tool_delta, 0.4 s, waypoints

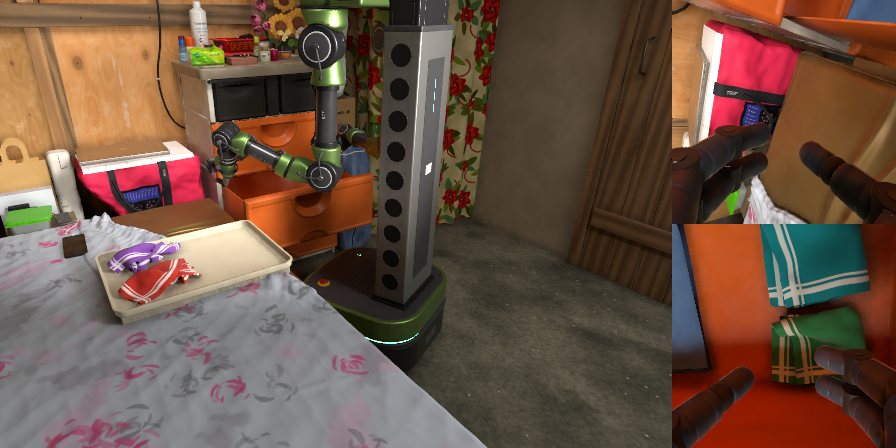R -49 699 1996, -19 98 -2, 83 17 54, 43, tips 0 -30 145, 12 30 146, -12 30 147. L -442 532 1610, -52 52 68, 44 85 -31, 21, tips 0 20 145, 12 -18 147, -12 -18 147. Base. Camera 1192, 0 41 91, 100 0 0

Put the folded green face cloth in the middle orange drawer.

R479508542503488502487t500507500i500494500m500493500 L500500500500500500499t500500500i500500500m500499500 B500500500
